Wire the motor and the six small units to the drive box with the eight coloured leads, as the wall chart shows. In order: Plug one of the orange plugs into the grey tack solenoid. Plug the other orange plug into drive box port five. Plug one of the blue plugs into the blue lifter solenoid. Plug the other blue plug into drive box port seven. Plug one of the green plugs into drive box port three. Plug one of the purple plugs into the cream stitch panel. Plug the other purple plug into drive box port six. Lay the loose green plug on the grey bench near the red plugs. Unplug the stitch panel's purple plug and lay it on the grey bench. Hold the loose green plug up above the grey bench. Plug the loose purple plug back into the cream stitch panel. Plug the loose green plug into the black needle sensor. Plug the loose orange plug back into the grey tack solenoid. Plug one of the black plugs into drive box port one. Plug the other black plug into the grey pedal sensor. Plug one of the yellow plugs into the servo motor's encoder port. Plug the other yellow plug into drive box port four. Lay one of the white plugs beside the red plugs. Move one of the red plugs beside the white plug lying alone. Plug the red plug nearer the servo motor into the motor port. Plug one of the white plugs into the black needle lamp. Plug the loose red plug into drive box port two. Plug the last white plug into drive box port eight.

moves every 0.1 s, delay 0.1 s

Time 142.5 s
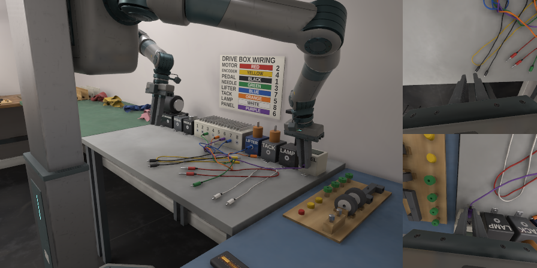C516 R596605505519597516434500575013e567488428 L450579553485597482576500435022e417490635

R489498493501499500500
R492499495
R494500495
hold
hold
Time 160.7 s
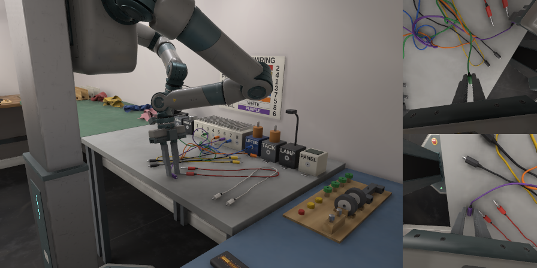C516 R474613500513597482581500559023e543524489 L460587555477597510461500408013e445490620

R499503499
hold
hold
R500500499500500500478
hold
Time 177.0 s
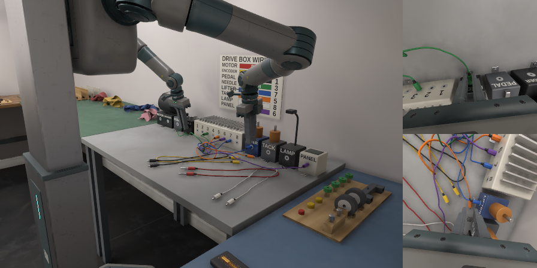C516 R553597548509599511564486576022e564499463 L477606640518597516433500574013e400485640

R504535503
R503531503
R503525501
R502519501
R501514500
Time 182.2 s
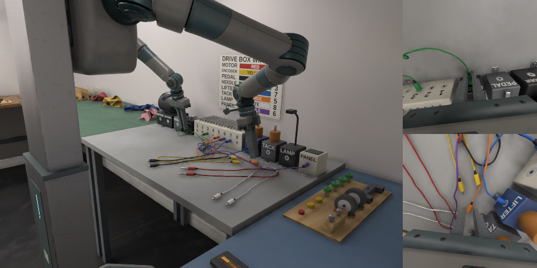C516 R555608534520597488552500585022e561505468 L477606640518597516433500574013e400485640

R500513500
hold
R499503499500500500478
hold
hold
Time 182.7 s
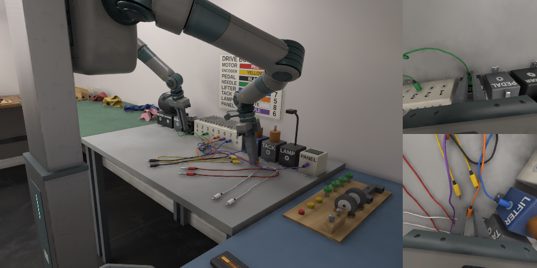C516 R555614534519597487556500583013e559508469 L477606640518597516433500574013e400485640

hold
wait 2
R500488499
R501475497500498499500
R503459496500492499500
R503451494499483499500
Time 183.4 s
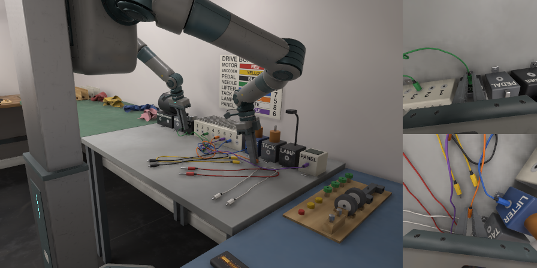C516 R555611534519597488556499583013e560507468 L477606640518597516433500574013e400485640

R505458493499467499500e514466485
R504472493499453499500e512470482
R504486494499443499500e510475479
R504494494499439499500e509477475
R504498496499437500500
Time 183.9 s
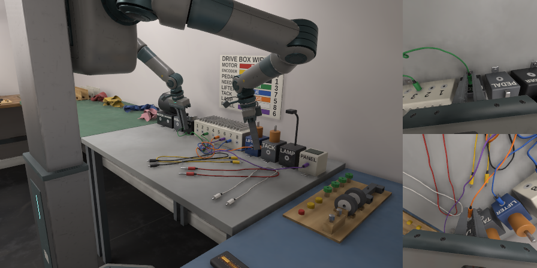C516 R557597532525597498511499599013e566494461 L477606640518597516433500574013e400485640

R506503497500439500500
R510513503500451500500
R514523508500466500500
R515525511500482500500
R512521509
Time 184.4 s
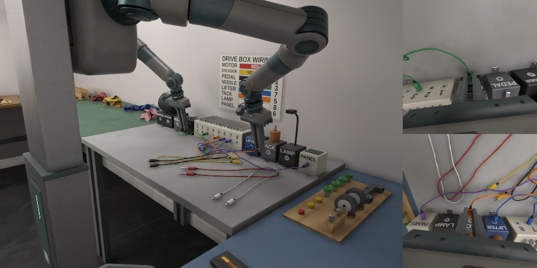C516 R560600532520597515439500579013e568489453 L477606640518597516433500574013e400485640

R507512505
hold
hold
hold
R500499501
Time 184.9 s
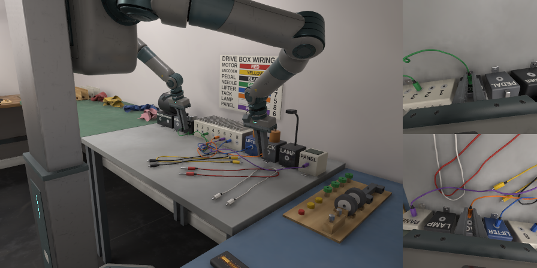C516 R563606534519597516434500575013e567491455 L477606640518597516433500574013e400485640

R500499503500499500500
R501499505
R501499506
R501500506
R502500505
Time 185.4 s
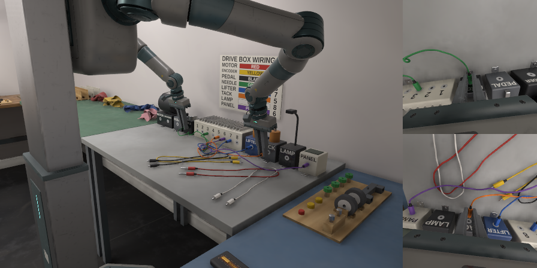C516 R564606536518597517433500574013e567491457 L477606640518597516433500574013e400485640

R503499504
R504499504
R505499504
R504499504
R504499503
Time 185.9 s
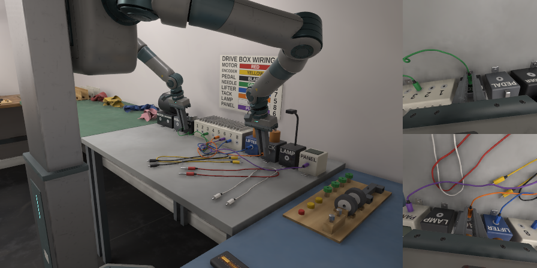C516 R565606538518597517433500574013e567491459 L477606640518597516433500574013e400485640

R504499503
R505499504
R506498506
R507498507
R508498507
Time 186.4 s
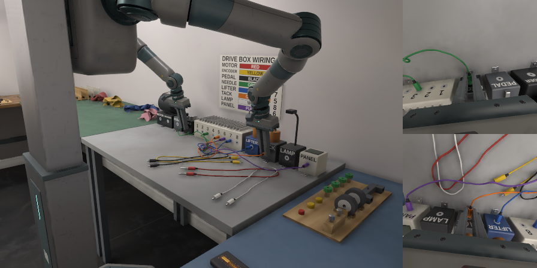C516 R566606539518597516433500574013e566491460 L477606640518597516433500574013e401485640

R508498508
R508498507
hold
R500499500501500499500 L500499500500500500500
hold
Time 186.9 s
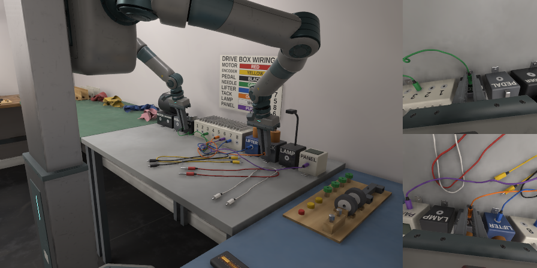C516 R567606540517597515433500574013e566491461 L477606640518597516433500574013e401485640

hold
hold
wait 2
R500498501502500499500 L500500500
R499498501502500499510 L499500499500500500510
L499500499500500500509
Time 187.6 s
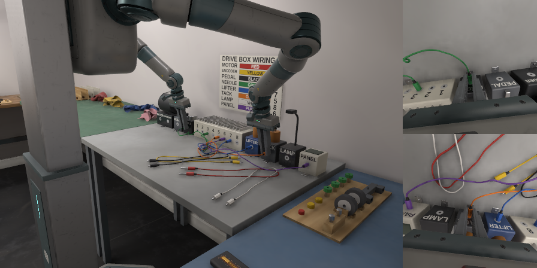C516 R567606540518597516433500575023e566491460 L477606640518597516433500574023e401485640

hold
hold
R498497497 L498497498
R493490493 L493489494
R488481487 L487480487501499500500
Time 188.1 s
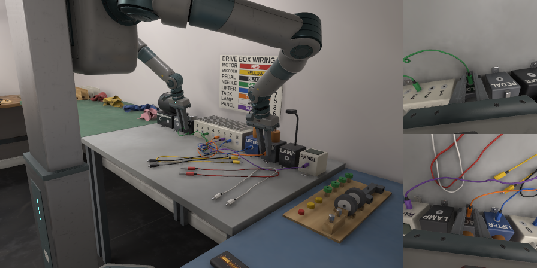C516 R567606540519597517434500575023e567491460 L477606640517597516433500574022e400485640

R482468477 L479471475501493500500
R480458467 L474467462500485500500
R486453458500501500500 L475473449500471499500e490507500
R495454451 L478482440499460500500
R503456447499502501500 L482492434499451500500
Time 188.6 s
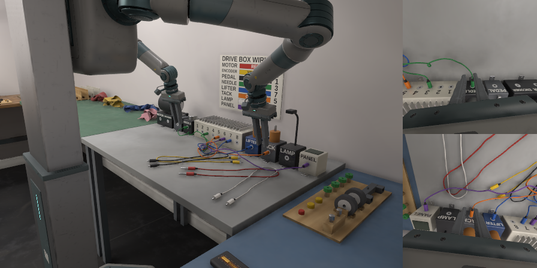C516 R561591529519597517434500575023e569484448 L468595626514597519420500559022e393482641

R507457445499502501500 L485497432499446500500
R509456443499502501500e493469439 L485499430500443500500
R509455441499502501500 L484500427500440500500
R509453439499503501500 L483500424500438500500
R509451437 L482500422500436500500e537546474
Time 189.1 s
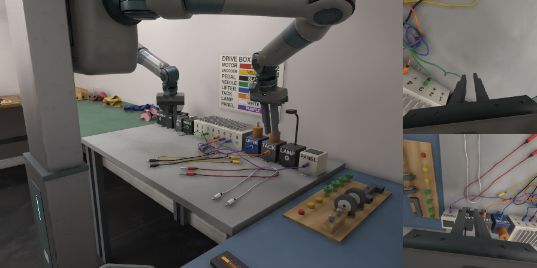C516 R565573506519597516436500577023e567472422 L462594598497597523401501485022e404496637

R510450436500503501500 L482500420500434500500e532547472
R511450435 L483500420500433500500
R510452437500503500500 L483500419500434500500
R508456444 L482502419500435499500
R507463453499502500500 L482504422500440499500
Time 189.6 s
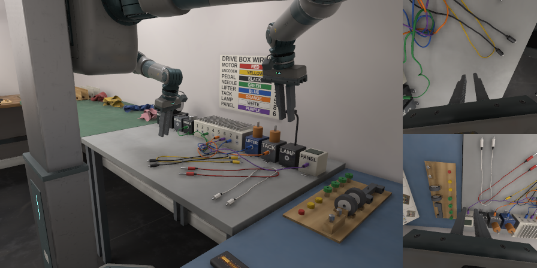C516 R570553480519597516439499579023e554466390 L456594565480597511453501412022e416516625

R505472466 L484509431500452500500e507541468
R504481477 L487511443499465500500e508531473
R502490488499501500500 L491511458500478500500
R501495495 L494508472500486500500
L496505485
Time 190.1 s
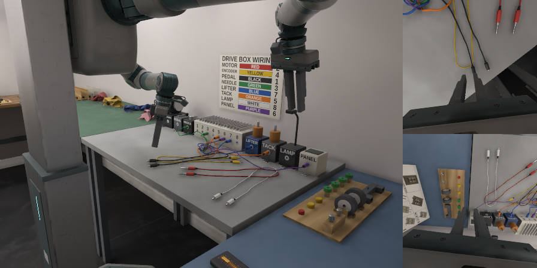C516 R572544468519597515440499580023e543468375 L451598540478597499509501400022e419533613

L497502493
hold
hold
hold
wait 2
R498499500
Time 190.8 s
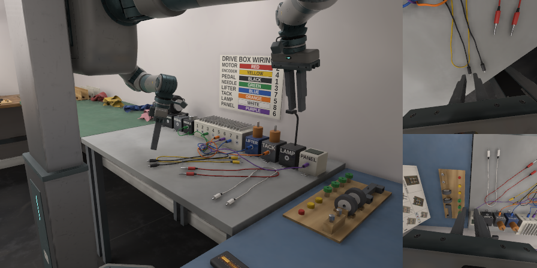C516 R572544468519597515440499580023e543468375 L451599537478597498513501401022e420536610

R497498501 L498500501
hold
hold
R498499500
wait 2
L498507500500499499500
L497516500500497499500
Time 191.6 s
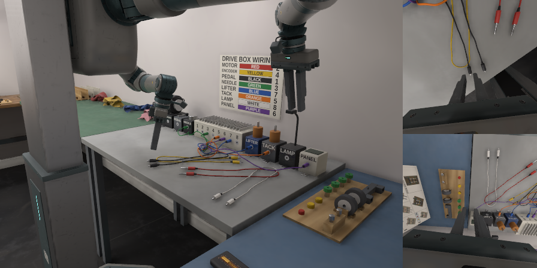C516 R572544468519597515440499580023e543468375 L450599538478597498513501401022e420535610

L496525500499496500500
L496529500499496500500
L497528501
L498524500
L499517500
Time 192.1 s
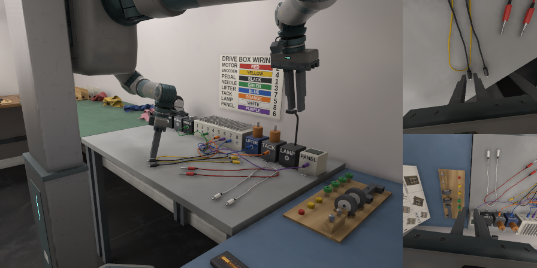C516 R571544468519597515440499580023e543468375 L449609538478597496517500402022e415539609

L499512500
hold
hold
hold
hold
L499499500500499500491
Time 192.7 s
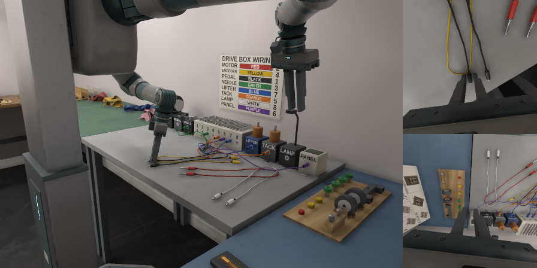C516 R571544468519597515440499580023e543468375 L449613538478597496517500402022e414541608

hold
hold
hold
L499501501
L499502500
L499503500
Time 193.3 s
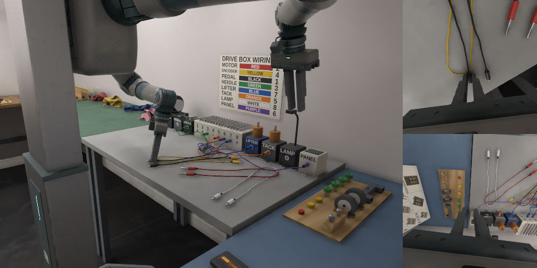C516 R571544468519597515440499580023e543468375 L449614538478597496518500402014e414541608

hold
hold
hold
L499501500500500499493
L498501500500500499493
L498501500500500500493
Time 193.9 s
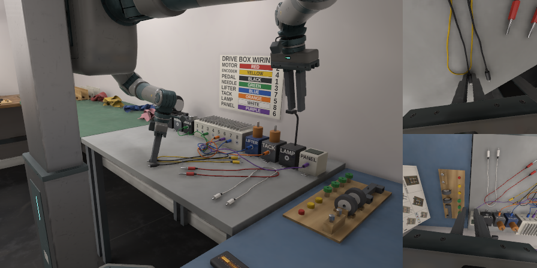C516 R571544468519597515440499580023e543468375 L449614538478597496518500402014e414541608

L498501500500500500500
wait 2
L499490502
L501478506500501500500
L505461513500505501500
L508453522500513501500
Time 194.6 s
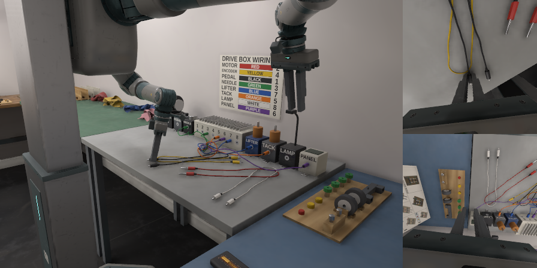C516 R571544468519597515440499580023e543468375 L450610539478598496518500402013e415538610

L514458537500529501500
L518469551500544502500
L522482560501556502500e524448526
L524489563501560502500e519448525
L525493564501562501500e512449524
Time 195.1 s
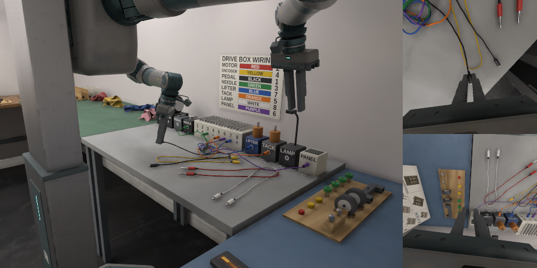C516 R572544468519597515440499580023e543468375 L456597554477597506475500403013e421524618

L525494564501563500500
L524494564500563500500
L524494564500563500500
L525494564500563500500
L525494563500563500500
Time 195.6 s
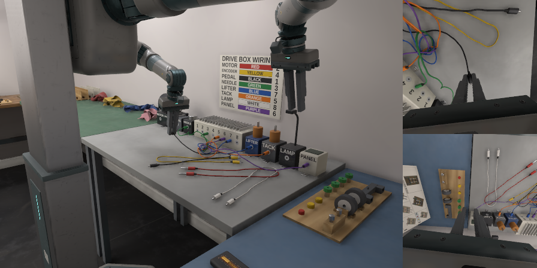C516 R571544468519597515440499580023e543467375 L466595580490597522409500458013e422504628

L525494562501562500500e474453523
L524495561501561500500
L525500561501559499500
L526508560500556500500
L525519550500542499500
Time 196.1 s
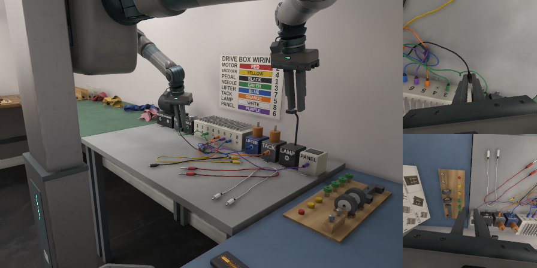C516 R571544468519597515440499580023e543467375 L477593605511597522410500543013e412486637

L522529538500526499500
L516530523501512499500
L511526513
L506516506
L502508502500501500500
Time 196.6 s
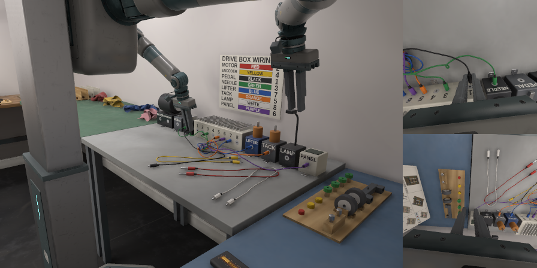C516 R572544468519597515440499580023e543467375 L485604621519597517433500574013e411486637

L500502501
hold
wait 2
L499499500
L502499500
L504499501
